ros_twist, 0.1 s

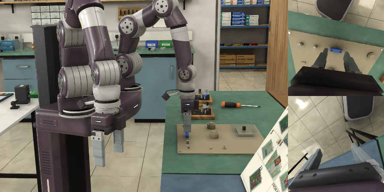R 285 -382 139, 0 0 -100, 0 100 0, 94. L 321 195 45, 0 0 -100, -34 94 0, 52. Base. Camera 770 -1222 529, -40 89 -23, 91 41 -2

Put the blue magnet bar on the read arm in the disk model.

right_twist: {linear: {x: 0.000, y: 0.000, z: 0.000}, angular: {x: 0.00, y: 0.00, z: 0.00}}
right_gripper: {position: 0.094}
left_twist: {linear: {x: 0.000, y: 0.004, z: -0.068}, angular: {x: 0.00, y: 0.00, z: 0.00}}
left_gripper: {position: 0.052}
cmd_vel: {linear: {x: 0.000, y: 0.000}, angular: {z: 0.00}}
